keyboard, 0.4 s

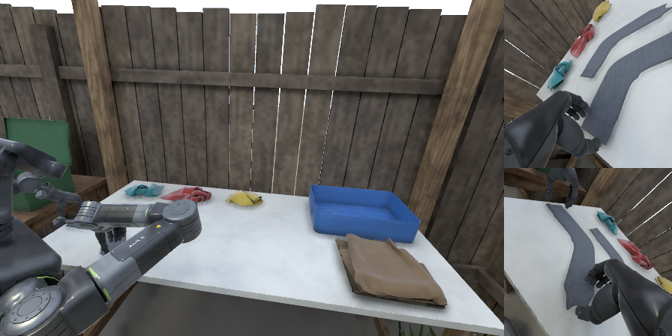R -518 597 719, 0 100 1, -21 -1 98, 49, tips 15 15 125, 21 79 126, 4 79 125, -12 80 122, -27 82 109. L -786 599 907, 1 100 0, -68 1 -73, 50, tips 15 -14 125, 21 -79 125, 4 -79 126, -12 -80 122, -28 -81 109. Base. Camera 641, 1 35 94, 100 -4 0

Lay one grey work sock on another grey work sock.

R> d1 f1 L> d1
